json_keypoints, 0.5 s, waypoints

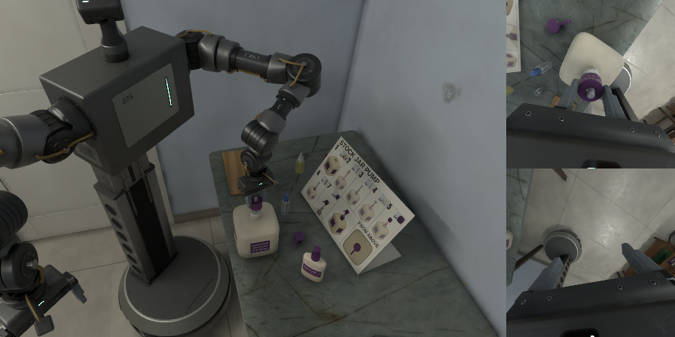R 364 -518 464, 0 0 -100, 0 -100 0, 110. L 415 121 232, 0 0 -100, -45 -89 0, 43. Base. Camera 853 -550 1189, -39 59 -71, 83 56 0
{"right": {"points": [364.3, -518.1, 584.4, 364.4, -453.0, 464.4, 364.3, -583.0, 464.4]}, "left": {"points": [414.9, 120.3, 352.5, 400.5, 92.6, 232.4, 428.9, 148.9, 232.6]}, "base": [0.0, 0.0, 0.000]}

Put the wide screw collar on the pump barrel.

{"right": {"points": [364.3, -518.3, 584.2, 364.3, -453.3, 464.2, 364.3, -583.3, 464.2]}, "left": {"points": [414.9, 120.2, 305.6, 403.9, 96.9, 185.6, 425.3, 144.2, 185.7]}, "base": [-0.2, 0.0, 0.000]}
